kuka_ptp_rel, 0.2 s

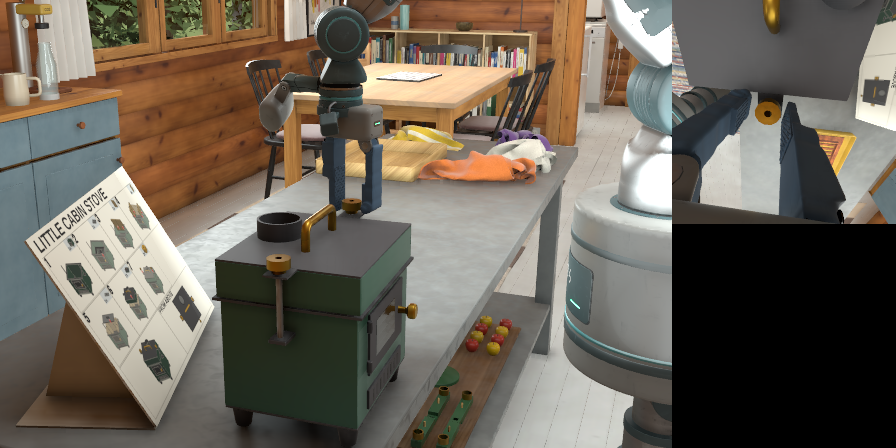R joints -8 28 109 0 43 126, 540 73 256, 0 0 -100, 89 -46 0, 41. Torso joints 241. Base. Camera 479 1291 590, 5 -96 -29, -100 -5 0

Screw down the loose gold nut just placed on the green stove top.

PTP_REL {A1 -0.76, A2 0.44, A3 -0.76, A4 0.27, A5 0.59, A6 -23.88}
